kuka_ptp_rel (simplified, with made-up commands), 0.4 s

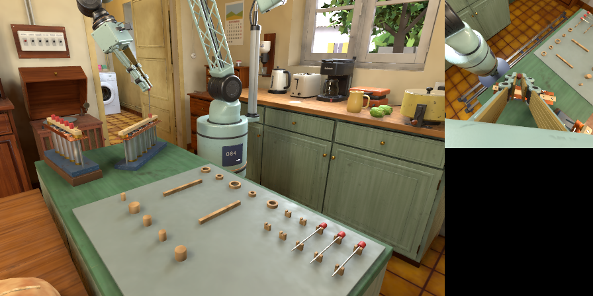R joints 80 16 114 18 77 -142, 213 -446 303, 21 46 -86, 82 -56 -9, 12. Torso joints 38. Base. Camera 1318 -637 426, -85 41 -34, 44 90 0

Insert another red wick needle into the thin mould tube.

PTP_REL {A1 8.06, A2 1.18, A3 0.11, A4 4.56, A5 1.88, A6 -8.61}
GRIP(6.7)
